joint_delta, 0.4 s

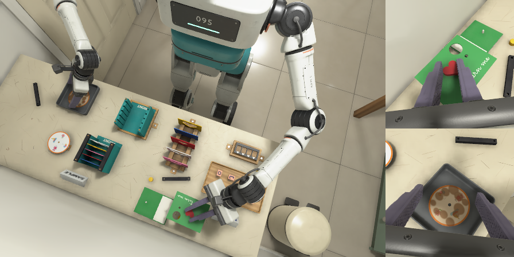R joints 16 77 -37 126 -147 91 106, 393 -480 860, 30 -51 -81, -86 -51 -1, 99. L joints 52 34 -48 76 -108 54 -23, 671 146 901, 51 -53 -68, -72 -69 0, 26. Torso joints 370. Base. Camera 614 129 1789, -26 -9 -96, -33 94 0

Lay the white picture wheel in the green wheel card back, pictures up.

R520529516480507379351509 L500500500501500500501490
